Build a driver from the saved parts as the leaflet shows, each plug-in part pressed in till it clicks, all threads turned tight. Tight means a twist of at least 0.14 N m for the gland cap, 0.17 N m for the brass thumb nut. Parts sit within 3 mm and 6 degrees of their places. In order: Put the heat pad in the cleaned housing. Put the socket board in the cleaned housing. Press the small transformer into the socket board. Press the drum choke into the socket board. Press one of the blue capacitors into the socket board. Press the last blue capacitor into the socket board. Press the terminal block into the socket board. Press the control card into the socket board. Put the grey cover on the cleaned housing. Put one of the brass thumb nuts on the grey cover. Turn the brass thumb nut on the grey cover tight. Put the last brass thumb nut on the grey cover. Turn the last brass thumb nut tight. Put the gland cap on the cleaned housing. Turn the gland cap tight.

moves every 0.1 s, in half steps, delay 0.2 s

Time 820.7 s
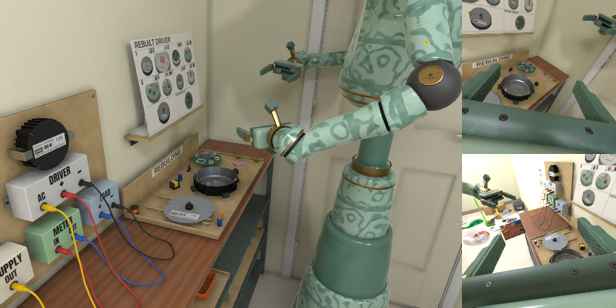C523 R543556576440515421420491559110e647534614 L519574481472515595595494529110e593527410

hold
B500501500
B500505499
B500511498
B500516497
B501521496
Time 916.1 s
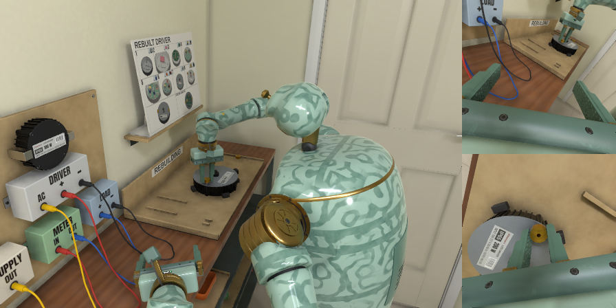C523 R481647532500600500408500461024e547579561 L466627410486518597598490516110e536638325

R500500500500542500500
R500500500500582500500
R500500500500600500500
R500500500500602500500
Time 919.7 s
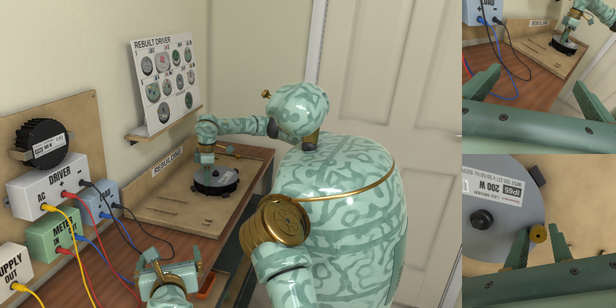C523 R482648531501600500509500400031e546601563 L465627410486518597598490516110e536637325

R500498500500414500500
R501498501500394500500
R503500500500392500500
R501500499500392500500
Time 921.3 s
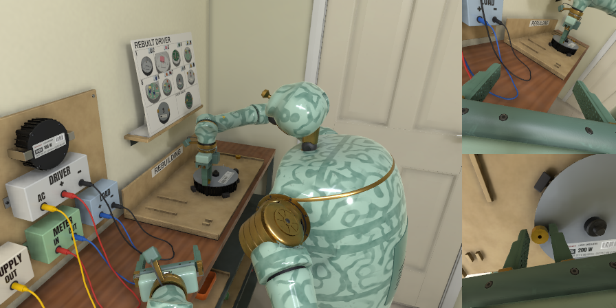C523 R482648531501600500516500599031e546587562 L465627410486518597598490516110e536637325

R500498500500392500500
R501498501500392500500
R501498499500392500500
R501500499500392500500
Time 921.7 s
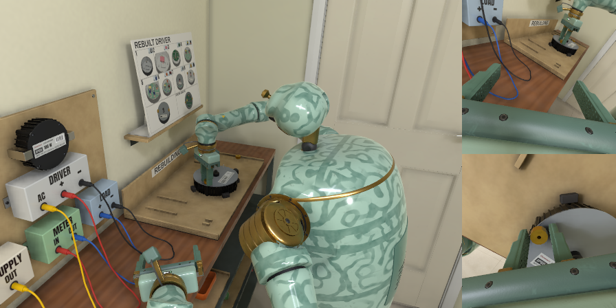C523 R481648531501600500438500579031e546584561 L465627410486518597598490516110e536637325

R500498500500390500500
R501500501500390500500
R500498500500392500500
R501498499501392499500
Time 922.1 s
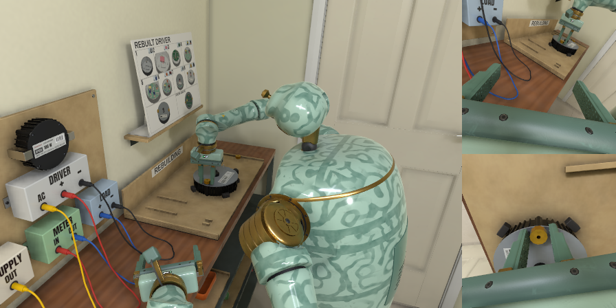C523 R482648531500600500400500508031e546581561 L465627410486518597598490516110e536637325

R500498500501398499500
R500500500499426499500
R500500500499458499500
R501498499500480500500
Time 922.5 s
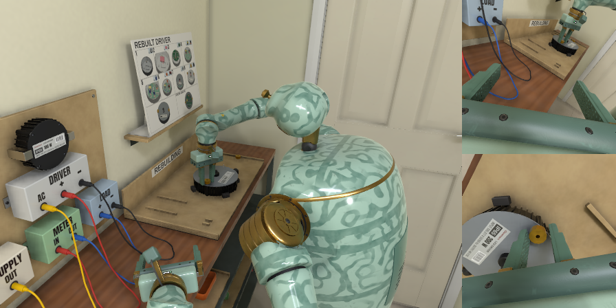C523 R482648531501600500418501443031e546579560 L465627410486518597598490516110e536637325

R501498499
hold
R501500501500502500481
hold
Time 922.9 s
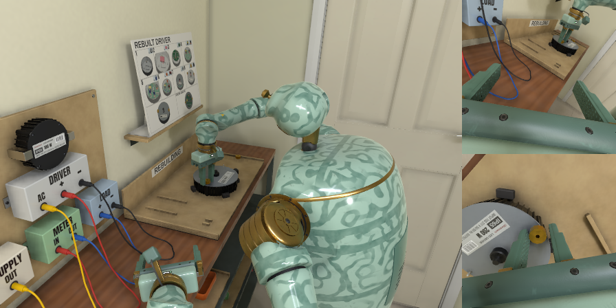C523 R482648531501600500432500427031e546578560 L465627410486518597598490516110e536637325

hold
hold
R501498499500508500500
R501498499500546500500
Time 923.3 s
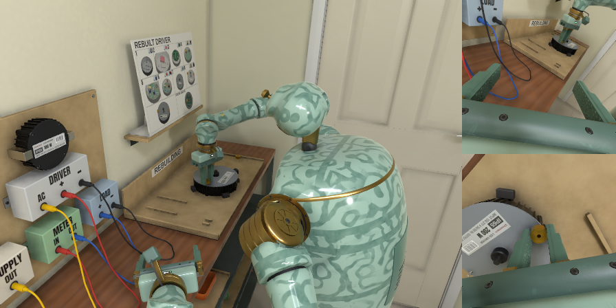C523 R482648532501600500431500428023e546579560 L465627410486518597598490516110e536637325

R500498500500588500500
R500498500500606500500
R500498500501610501500
R501498499501610501500
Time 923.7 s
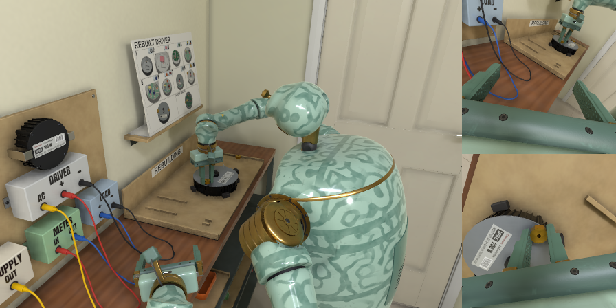C523 R482648532501600500411501455023e546579560 L465627411486518597598490516110e536637325

R501498499500610500500
R501498499499612501500
R500498500500612503500
R500498500501610501500
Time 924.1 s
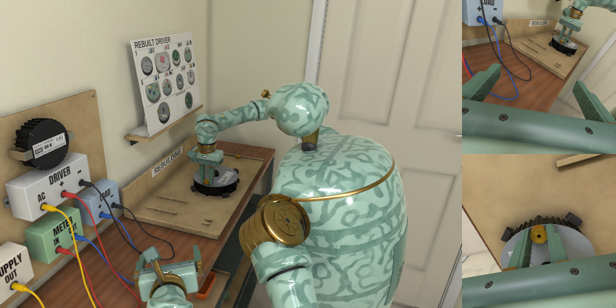C523 R482648532501600500411501545023e546582561 L465627411486518597598490516110e536637325

R500498500501610501500
R500498500501610501500
R500498500501610501500
R500498500501612501500
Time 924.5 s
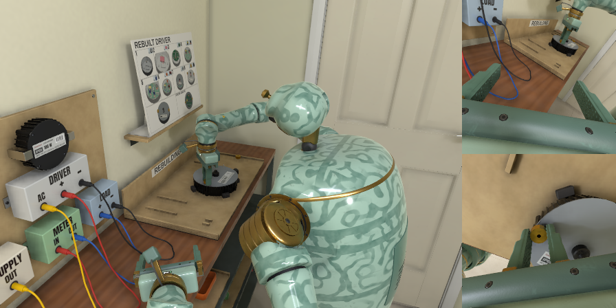C523 R482648532501600500473501596023e547585562 L465627410486518597598490516110e536637325

R500498500501612501500
R500498500501610501500
R500498500501610501500
R500498500500610500500e497508500
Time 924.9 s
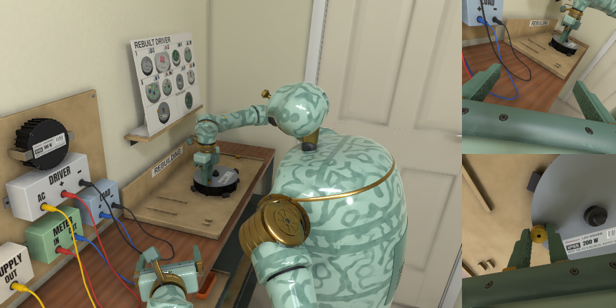C523 R482648531501600500553500585023e547588562 L465627410486518597598490516110e536637325

R501498499500612500500
R501498499500612500500
R501498499500610500500
R501498499500610500500
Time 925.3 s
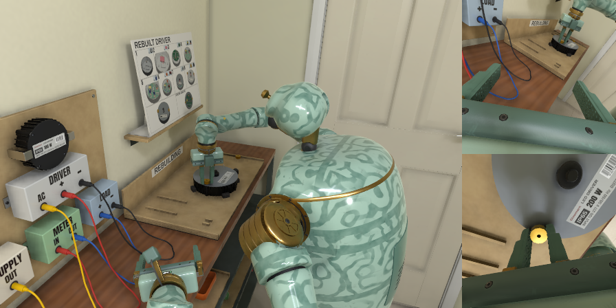C523 R482648532501600500599499517023e546591563 L465627410486518597598490516110e536637325

R501498499500610500500
R503498500500610500500
R503498500500610500500
R501498499500612500500
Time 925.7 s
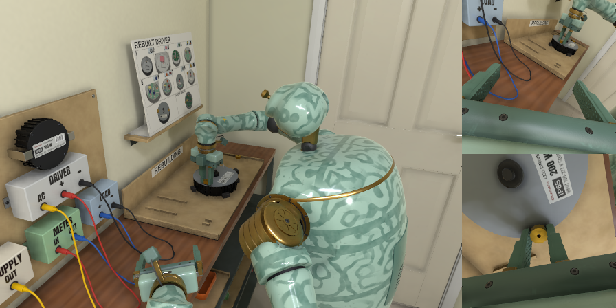C523 R481648531501600500585499447023e546595563 L465627410486518597598490516110e536637325

R501498499501604501500
R501498499501564501500
R501498499500522500500
R500498500500504500500
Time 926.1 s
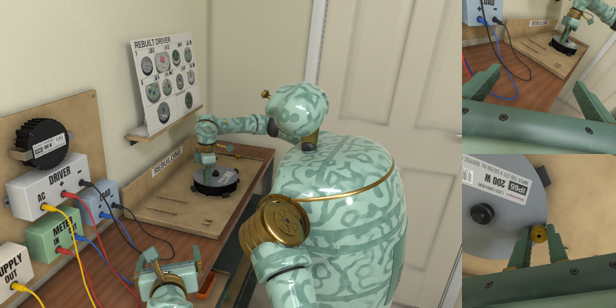C523 R482648531501600500514500401023e546600563 L465627411486518597598490516110e536637325

hold
R500498500500500500510
R500498500500500500507
R501498499500492500500
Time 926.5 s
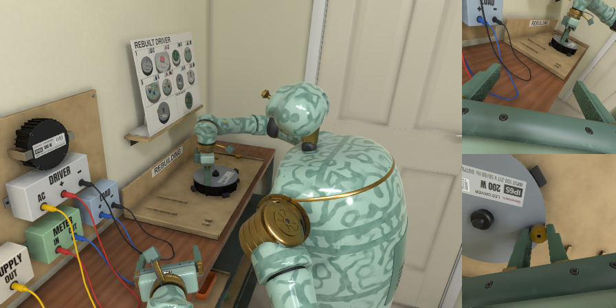C523 R482648531501600500510500400026e546600563 L466627410486518597598490516110e536637325

R501500499500454500500
R501500499500414500500
R501498501500396500500
R501498501500394500500
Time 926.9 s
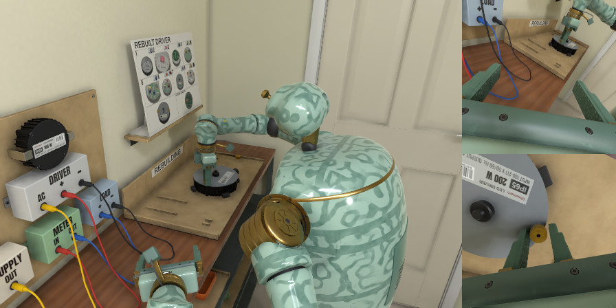C523 R482648531501600500524500403030e546599563 L465627410486518597598490516110e536637325

R500498500500394500500
R500498500500392500500
R500498500500392500500
R501500499500394500500
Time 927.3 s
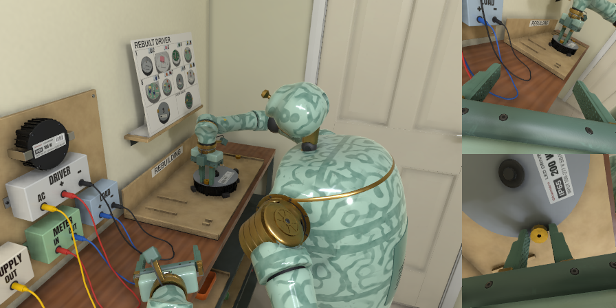C523 R482648531501600500591499458030e546595563 L465627410486518597598490516110e536637325

R501500499500394500500
R500498500500394500500
R500498500500392500500
R500498500500392500500
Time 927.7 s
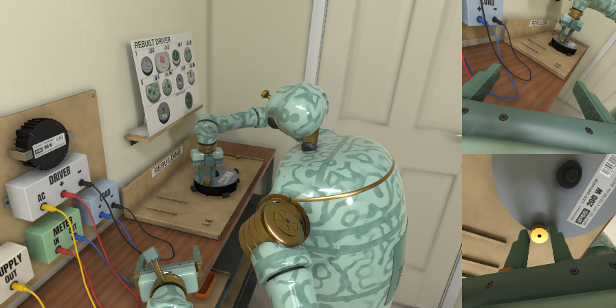C523 R482648531501600500593499536030e546591563 L465627410486518597598490516110e536637325

R501498499500394500500
R501498499500394500500
R500500500500392500500
R500498500500392500500
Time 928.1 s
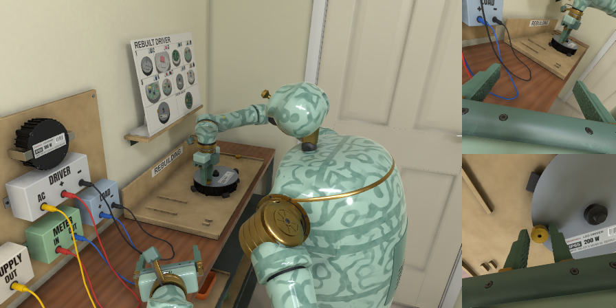C523 R482648531501600500547500588030e546587562 L465627410486518597598490516110e536637325

R500498500500394500500
R501500499500394500500
R501500499500392500500
R503498500500392500500
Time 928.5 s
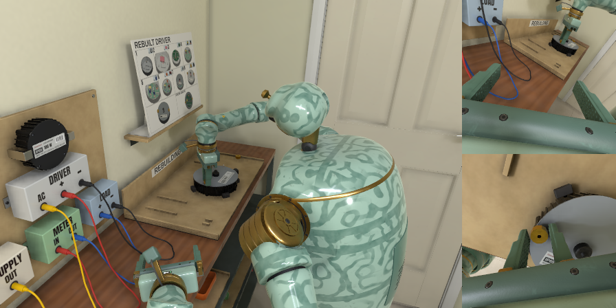C523 R482648531501600500460500592030e546584562 L465627410486518597598490516110e536637325

R501498501500394500500
R500498500500394500500
R500500500500392500500
R500498500501392499500
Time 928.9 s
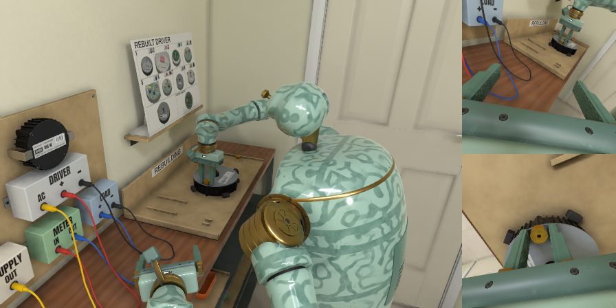C523 R482648531501600500406501534030e547582561 L466627410486518597598490516110e536637325

R501498499501394499500
R500500500500394500500
R500500500500392500500
R501498501500398500500
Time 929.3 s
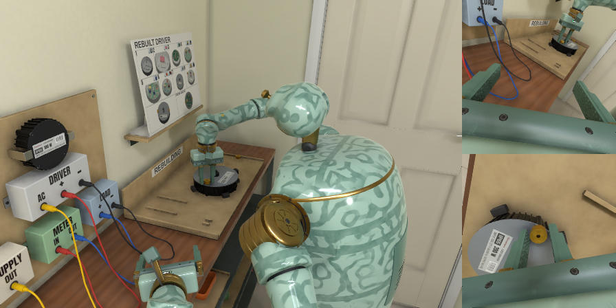C523 R482648531501600500406501465030e546579560 L465627410486518597598490516110e536637325

R501498499500426500500
R501500499501458499500
R500500500501482499500
hold
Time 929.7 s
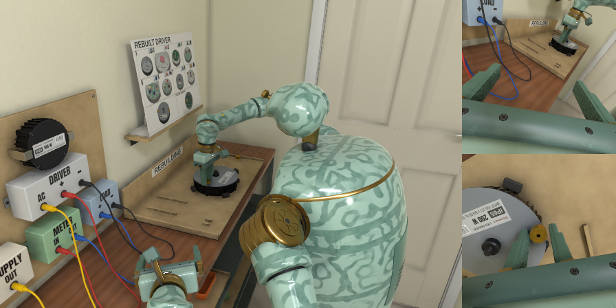C523 R482648531500600500455500411030e547578560 L466627410486518597598490516110e536637325

hold
R501498499500500500481
hold
hold
hold
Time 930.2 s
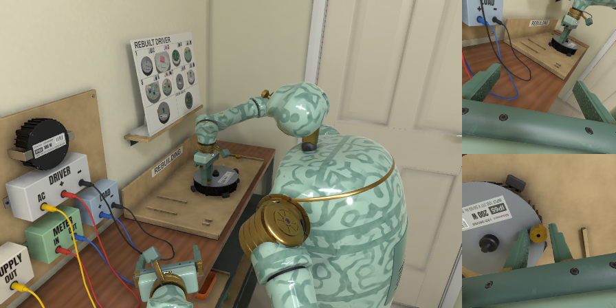C523 R482648532501600500459501409030e546577560 L466627410486518597598490516110e536637325

R500498500500508500500
R500498500499546501500
R500498500499586501500
R501498499499606501500
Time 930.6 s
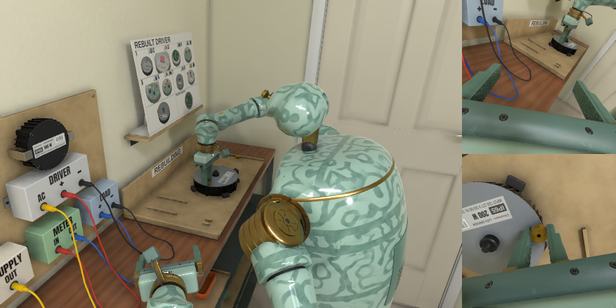C523 R482648531501600500457501410023e546577560 L465627410486518597598490516110e536637325

R501498499499610501500
R501498499499608501500
R500498500499608501500
R500498500500608503500
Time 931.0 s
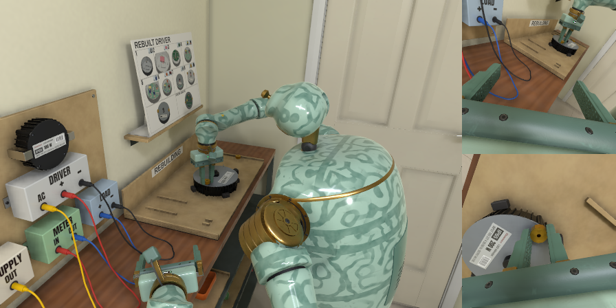C523 R482648532501600500412501452023e546579560 L465627410486518597598490516110e536637325

R500498500500610503500
R500498500500610503500
R500498500501608501500
R500498500501608501500
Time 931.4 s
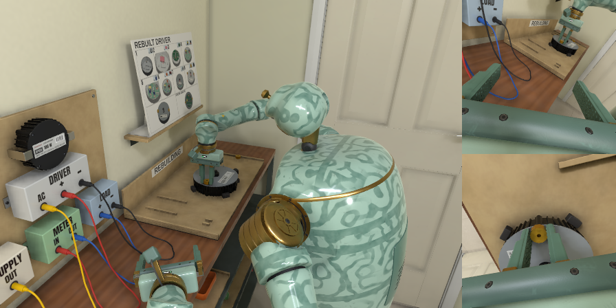C523 R482648532501600500409501541023e546582561 L465627410486518597598490516110e536637325

R500498500501610501500
R500498500501610501500
R500498500501608501500
R500498500501608501500
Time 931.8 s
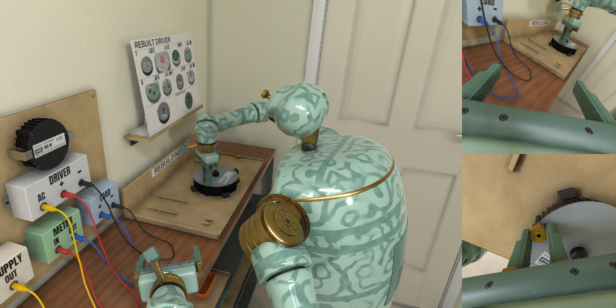C523 R482648531501600500467501595023e546585562 L465627410486518597598490516110e536637325

R500498500501610501500e503508503
R500498500501610501500
R500498500501608501500
R500498500501610501500
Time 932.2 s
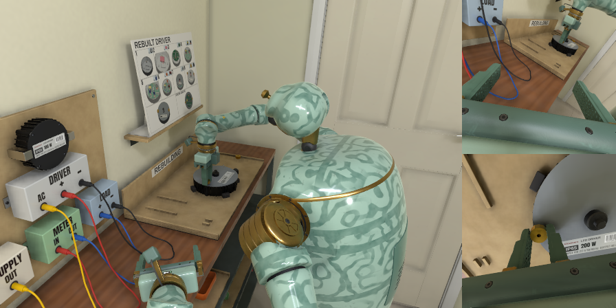C523 R482648531501600499547500588023e546588562 L465627410486518597598490516110e536637325

R503498500501610501500
R503498500500610500500
R503498500500608500500
R500498500500608500500
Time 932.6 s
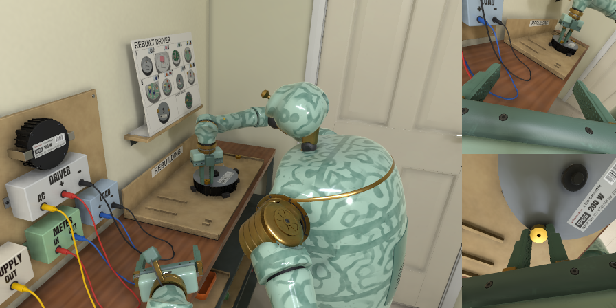C523 R481648531501600500594499535023e546591563 L465627410486518597598490516110e536637325

R500498500500610500500
R501498499499610501500
R501498499499608501500
R501498499500608500500
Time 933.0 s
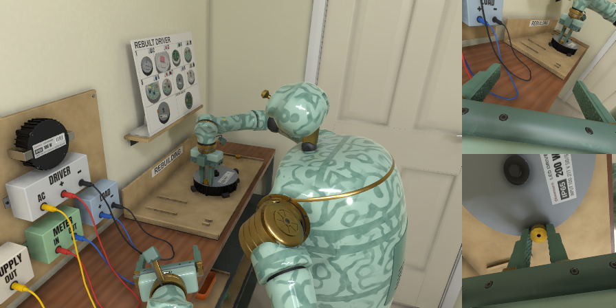C523 R482648531501600500585499447023e546595563 L465627410486518597598490516110e536637325

R501498499500602500500
R501498499500564500500
R501498499500522500500
hold
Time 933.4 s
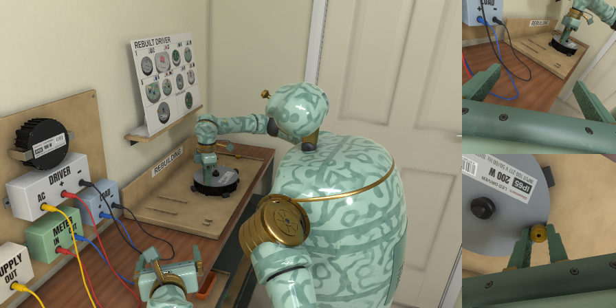C523 R482648532501600500529499404023e546600563 L465627411486518597598490516110e536637325

hold
hold
R501498499500500500510
R501498499500500500507
hold
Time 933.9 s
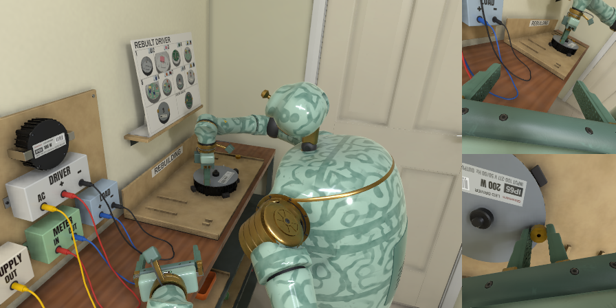C523 R482648532501600500511500401023e546600563 L465627411486518597598490516110e536637325

hold
R501500501500492500500
R500500500500454500500
R500498500500414500500
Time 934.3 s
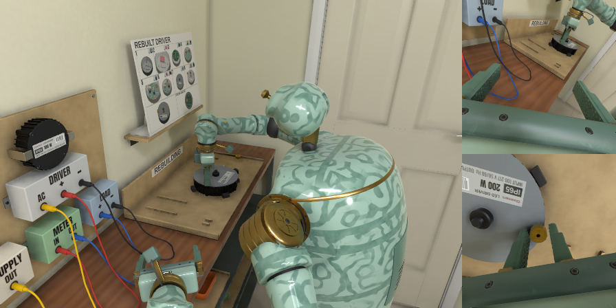C523 R482648531501600500512500401030e546600563 L465627410486518597598490516110e536637325

R500498500500398500500
R501498501500394500500
R501498501500392500500
R501498499500392500500
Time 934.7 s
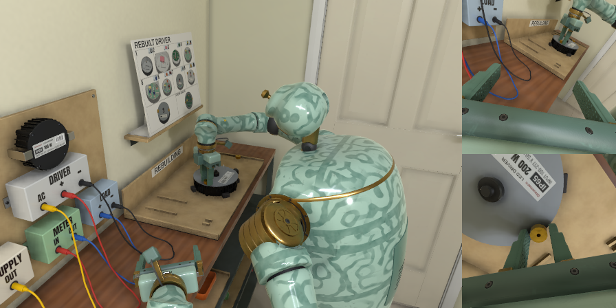C523 R481648531501600500567499426030e546597563 L465627410486518597598490516110e536637325

R501498499500394500500
R501500499500394500500
R500500500500392500500
R500498500500392500500
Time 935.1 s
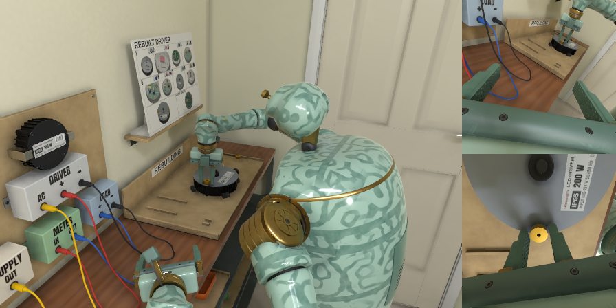C523 R482648531501600500600499498030e546593563 L465627410486518597598490516110e536638325

R500498500500394500500
R500498500500394500500
R501498499500394500500
R501498499500392500500
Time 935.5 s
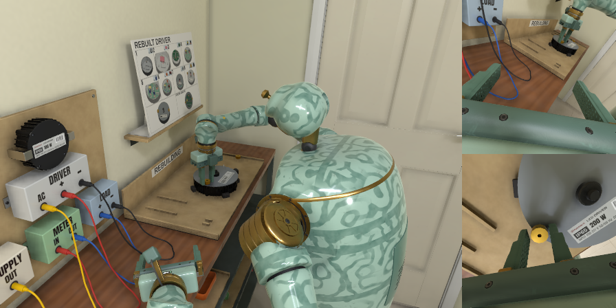C523 R482648531501600500571499571030e546589563 L465627410486518597598490516110e536638325

R500500500500392500500
R500498500500394500500
R500500500500394500500
R501500499500392500500
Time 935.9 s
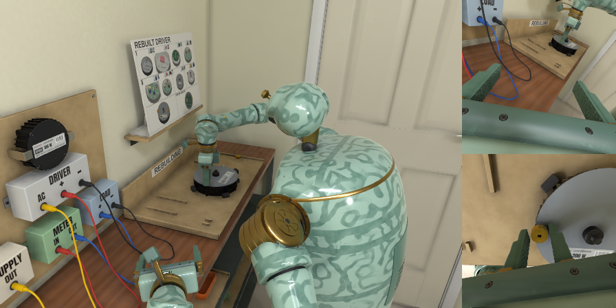C523 R482648532501600500498500600030e546586562 L465627410486518597598490516110e536638325

R500498500500392500500
R503498500499394499500
R500498500500394500500
R500498500500392500500
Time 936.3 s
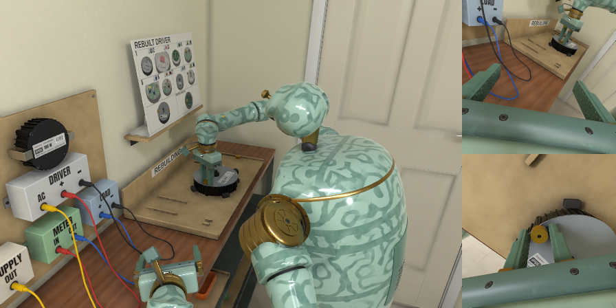C523 R482648531501600500426500567030e546583561 L465627410486518597598490516110e536638325

R500500500500392500500
R500498500500394500500
R503498500501394499500
R501500499501392499500
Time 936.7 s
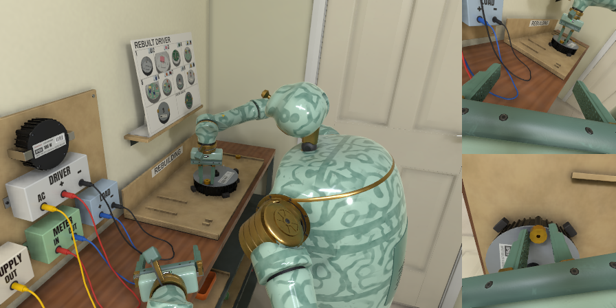C523 R481648531500600500400500503030e546581561 L465627410486518597598490516110e536637325

R501500499500392500500
R500498500500400500500
R500498500500426500500
R500500500500458500500
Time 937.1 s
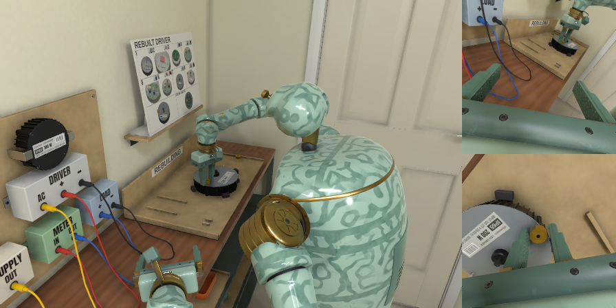C523 R482648531501600500429500430030e546578560 L465627410486518597598490516110e536638325

R500500500500482500500
hold
hold
R503498500500500500481
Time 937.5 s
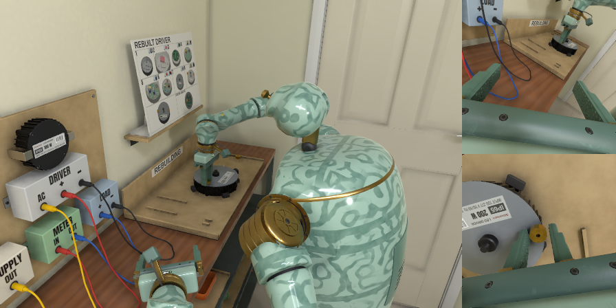C523 R481648531500600500460500408030e546578560 L465627410486518597598490516110e536638325

hold
hold
hold
R500498500500508500500
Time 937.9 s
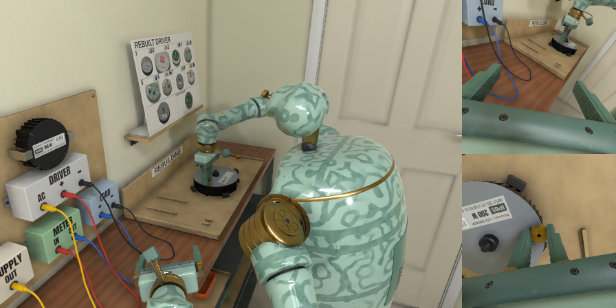C523 R482648532500600500460500408023e547578560 L465627410486518597598490516110e536638325

R500498500500546500500
R500498500500586500500
R500498500500606500500
R500498500500610500500
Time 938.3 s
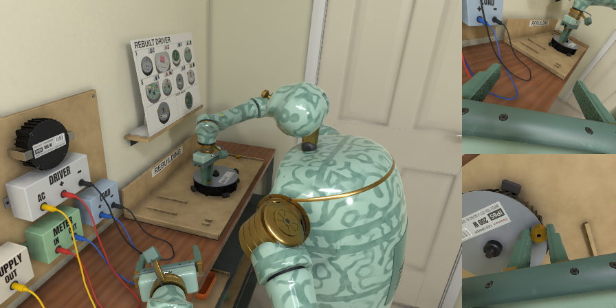C523 R482648532500600500440500420023e546578560 L465627410486518597598490516110e536638325

R500498500500610500500
R501498499500608500500
R501498499500608500500
R501498499499610501500
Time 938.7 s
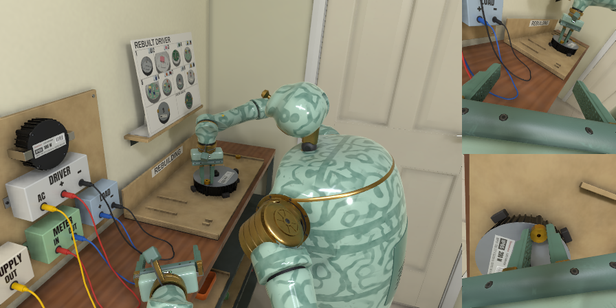C523 R482648532501600500401501490023e546580561 L465627410486518597598490516110e536638325

R501498499499610501500
R501498499501610501500
R500498500501608501500e501504501
R500498500501608501500
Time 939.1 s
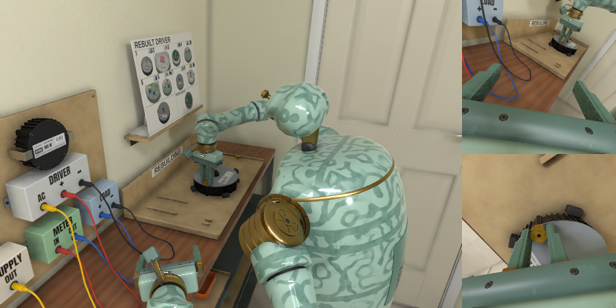C523 R482648532501600500418501558023e546583561 L465627410486518597598490516110e536637325

R500498500501610501500
R500498500501610501500
R500498500501608501500
R500498500501608501500
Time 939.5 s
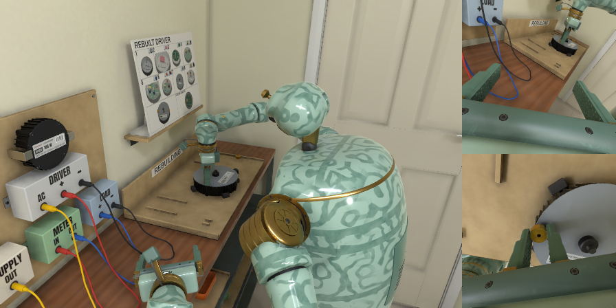C523 R482648532501600500497500600023e546585562 L465627410486518597598490516110e536637325

R500498500501610501500
R501498499501610501500
R501498499501608501500
R501498499500608500500
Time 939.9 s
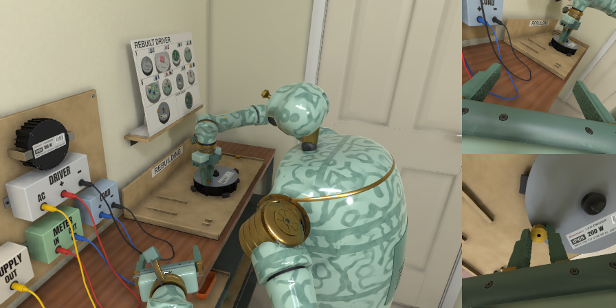C523 R482648531501600500571499570023e546588562 L465627410486518597598490516110e536637325

R500498500500610500500
R500498500500610500500
R500498500499610501500
R501498499499608501500
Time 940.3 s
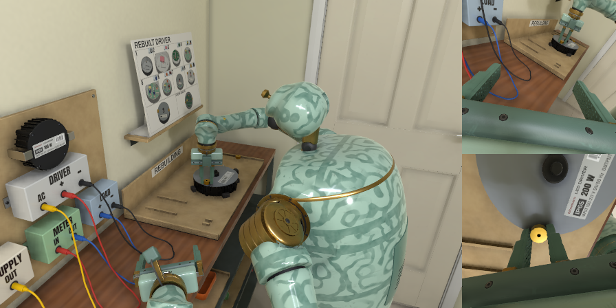C523 R482648531501600500600499496023e546592563 L465627410486518597598490516110e536637325

R503498500500608500500
R503498500500610500500
R501498499501610501500
R501498499501602501500
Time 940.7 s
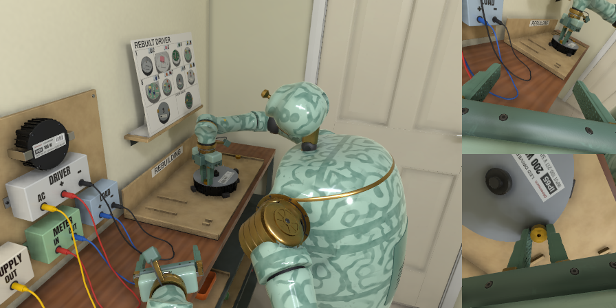C523 R482648531501600500565499424023e546596563 L465627410486518597598490516110e536637325

R501498499500562500500
R501498499500522500500
hold
hold
